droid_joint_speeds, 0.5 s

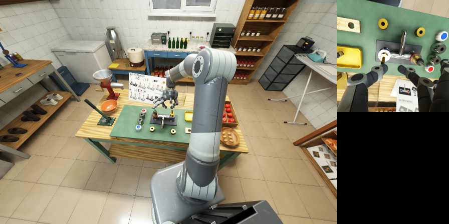R joints 29 32 24 100 -26 58 -88, 611 -80 234, 3 7 -100, 34 94 8, 25, tips 0 -25 176, 30 121 160, 0 23 178, -30 120 161. Torso joints 850. Base. Head -19 49. Camera 13 131 896, 62 -21 -75, -33 -94 0

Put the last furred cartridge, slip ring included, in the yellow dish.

[-0.29, 0.19, 0.09, -0.26, -0.18, 0.14, -0.17, 0.83, 0.000, 0.000, 0.000, 0.000, 0.000, 0.000, 0.000, 0.000, 0.000, 0.000, 0.000, 0.000, 0.000, 0.000, 0.000, 0.000, 0.00, 0.00]
